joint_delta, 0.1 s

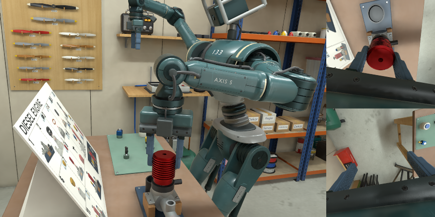R joints -18 135 41 99 135 -95 35, 387 -278 368, 0 0 -100, 0 100 0, 110. L joints 79 71 -71 81 87 -98 76, 462 486 137, -1 -3 -100, -92 39 -1, 52. Torso joints 429. Base. Camera 630 991 403, -29 -92 -26, -96 29 5

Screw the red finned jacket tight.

R500500500501500500501500 L491506510509494506227496 B500500500
